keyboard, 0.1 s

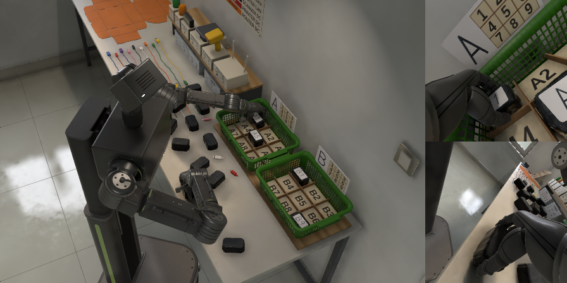R -88 1541 1173, 0 100 -1, -40 1 92, 77, tips 13 -6 104, 18 84 105, 3 83 106, -11 81 102, -24 79 90. L 230 1514 1557, 24 96 11, -87 26 -42, 45, tips 13 -9 105, 18 -67 106, 4 -67 105, -10 -67 102, -22 -66 92. Base. Camera 2370, 1 73 68, 100 -1 0

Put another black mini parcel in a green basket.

R> r8 x17 thumb 0 2 0 index 0 -1 0 middle 0 -2 0 L> a1 r8 s1 z4 thumb 0 1 0 index 0 -2 0 middle 0 -1 0 little 0 -1 0
